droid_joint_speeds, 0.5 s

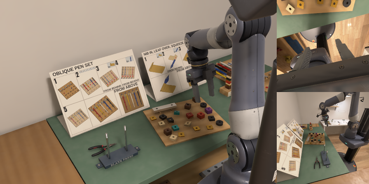R joints 23 21 92 -6 82 -16, 364 -154 221, -29 2 -96, -9 -100 1, 63. Torso joints 531. Base. Camera -283 668 876, 68 -52 -52, -63 -78 -4

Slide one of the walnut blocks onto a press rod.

[-0.29, 0.61, -0.33, 0.08, 0.02, 0.36, 0.60, 0.000, 0.000, 0.000, 0.000]
